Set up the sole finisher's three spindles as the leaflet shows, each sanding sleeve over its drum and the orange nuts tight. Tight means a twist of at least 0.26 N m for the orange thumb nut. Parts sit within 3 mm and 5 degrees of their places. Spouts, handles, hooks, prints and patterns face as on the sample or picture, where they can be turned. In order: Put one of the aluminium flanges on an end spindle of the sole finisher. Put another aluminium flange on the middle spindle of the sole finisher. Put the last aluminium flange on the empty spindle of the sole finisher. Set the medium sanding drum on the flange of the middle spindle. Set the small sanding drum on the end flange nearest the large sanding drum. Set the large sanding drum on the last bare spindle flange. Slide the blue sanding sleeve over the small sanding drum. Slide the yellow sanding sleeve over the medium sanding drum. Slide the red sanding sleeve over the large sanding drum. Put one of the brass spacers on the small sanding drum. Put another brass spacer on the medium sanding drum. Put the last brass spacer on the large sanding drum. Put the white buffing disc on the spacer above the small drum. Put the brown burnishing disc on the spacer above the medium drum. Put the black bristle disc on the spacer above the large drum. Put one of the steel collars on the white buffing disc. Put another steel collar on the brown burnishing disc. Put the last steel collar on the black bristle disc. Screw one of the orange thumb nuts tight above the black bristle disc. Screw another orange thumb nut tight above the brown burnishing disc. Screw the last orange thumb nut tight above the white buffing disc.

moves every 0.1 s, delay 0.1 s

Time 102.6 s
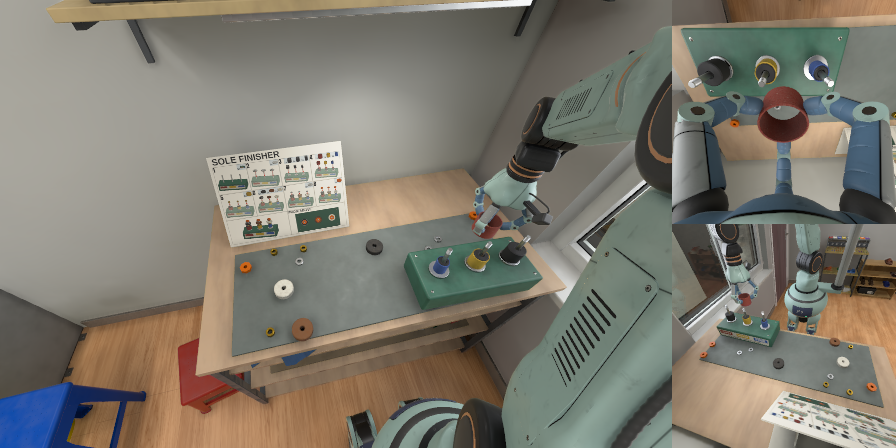C549 R593616351499600500406499533049t500467636i528516636m473516636e561514281

R553502506
R551506505
R544519504
R535532503
R520537502
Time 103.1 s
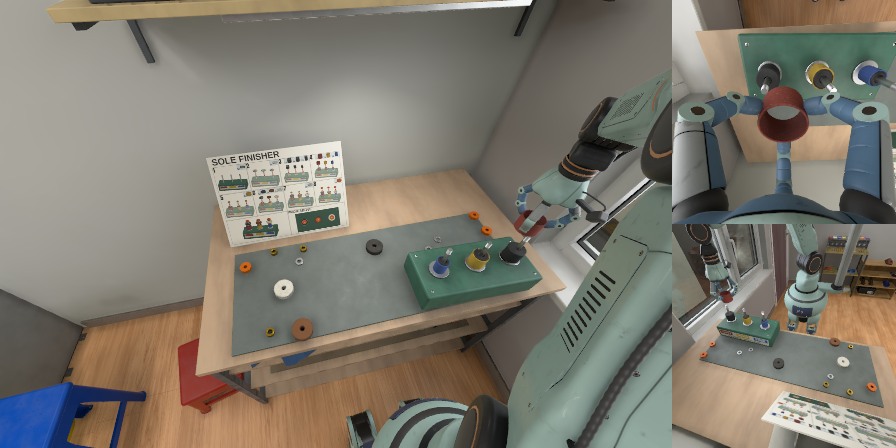C549 R620620354499600500406499533049t500467636i528516636m473516636e574522290

R506535501
R499526500
R499517500
R500510500
R500506500
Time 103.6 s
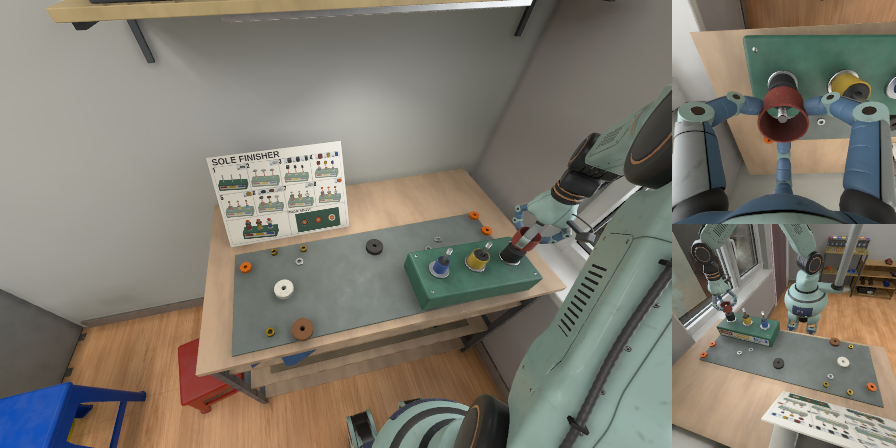C549 R626636354500600500406500533049t500467636i528516636m473516636e580528296

hold
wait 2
Rm505496498
hold
hold
R500504500t500509496i491494496m509494495
